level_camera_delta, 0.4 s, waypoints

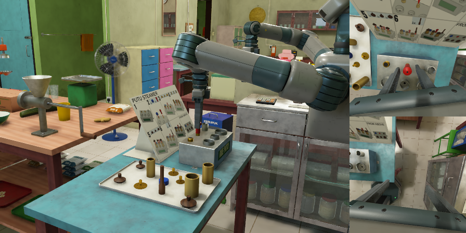R 398 230 1651, 0 100 0, 53 0 85, 128. L 114 400 1351, 0 100 0, 22 0 98, 54. Base. Camera 550, 0 26 97, 100 -2 0

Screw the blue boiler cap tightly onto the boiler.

R500500500500500500500 L486455472500480500500 B500500500
